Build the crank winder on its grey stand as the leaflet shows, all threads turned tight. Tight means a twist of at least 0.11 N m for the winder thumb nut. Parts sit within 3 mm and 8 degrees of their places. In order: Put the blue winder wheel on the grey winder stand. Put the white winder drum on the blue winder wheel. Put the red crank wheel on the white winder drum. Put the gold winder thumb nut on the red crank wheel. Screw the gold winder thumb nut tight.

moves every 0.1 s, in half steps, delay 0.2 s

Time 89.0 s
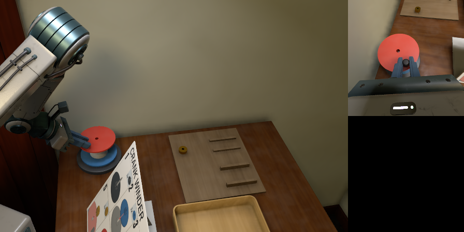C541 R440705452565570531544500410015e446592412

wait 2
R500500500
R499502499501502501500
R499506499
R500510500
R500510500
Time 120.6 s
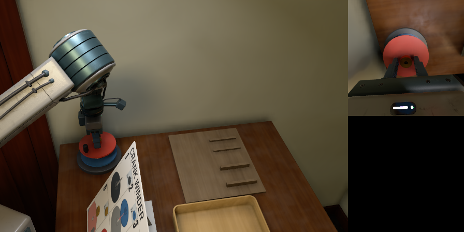C541 R446711460501600500538500407038e462596395

R501500499500482500500
R500500500500564500500
R500500500500604500500e482478513
R500500500500612500500
R500500500500612500500
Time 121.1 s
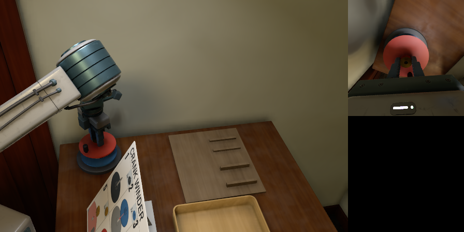C541 R446712460501600500553500415027e462596395

R500500500500612500500e474476519
R500500500501612499500
R500500500501612499500
R500500500500612500500e469478520
R500500500500612500500
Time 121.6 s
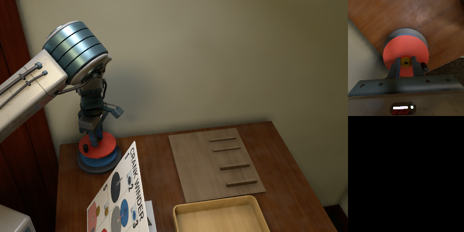C541 R446712460501600500454501411027e455589400

R500502500500610500500
R500502500499610499500e466480522
R501502499499612499500
R503502500500612500500
R503502500500612500500
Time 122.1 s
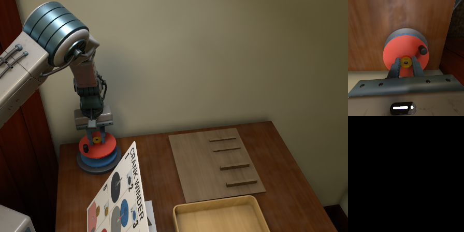C541 R445712460501600500400501493027e446584406

R503502500500612497500
R503502500500612497500
R503502500500610500500e466490520
R503502500500610500500
R504502499500612497500
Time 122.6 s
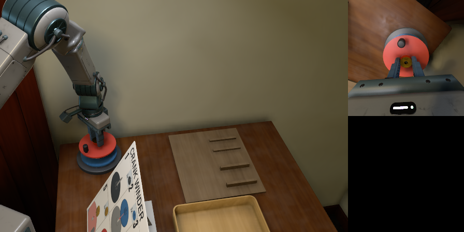C541 R445712460500600500443500582027e435580412

R504502499500612497500e464494522
R504502499499604499500
R504500499500566500500
hold
hold
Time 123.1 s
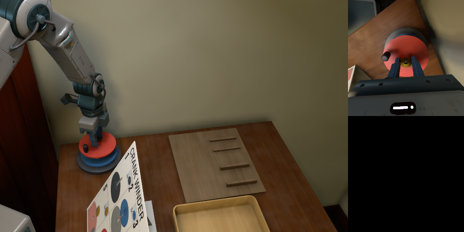C541 R445712460500600500536500593027e427579417

hold
R501500499500500500500
hold
hold
hold
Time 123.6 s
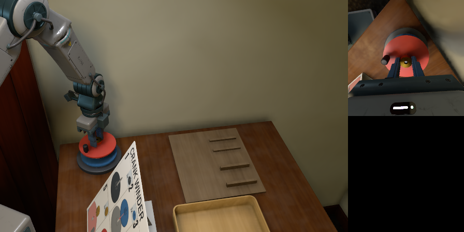C541 R445712460500600500541500591027e427579417

R500500500500500500500
hold
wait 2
R503500497499450499511
R503500497499404499500
R501500499500388500500
